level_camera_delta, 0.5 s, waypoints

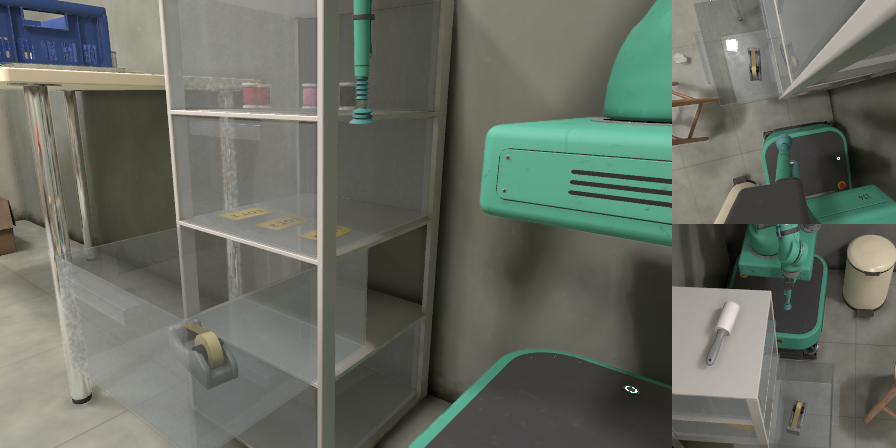R 33 28 585, 4 100 9, 66 -9 75, 40. Camera 684, 0 26 97, 100 -1 0

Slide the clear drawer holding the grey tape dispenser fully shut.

R372597393536499487500
